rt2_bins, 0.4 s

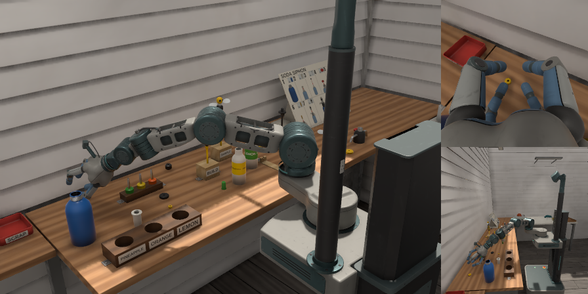R 771 466 109, 69 43 -59, 2 -82 -57, 50, tips 0 -35 157, 35 0 157, 0 34 158, -34 0 158. Base. Camera -640 900 859, 73 -54 -41, -61 -80 -3

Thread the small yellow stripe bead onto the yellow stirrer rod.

0 141 154 102 128 127 134 176 128 128 128 128 128 128 128 128 128 128 128 128 128 128 128
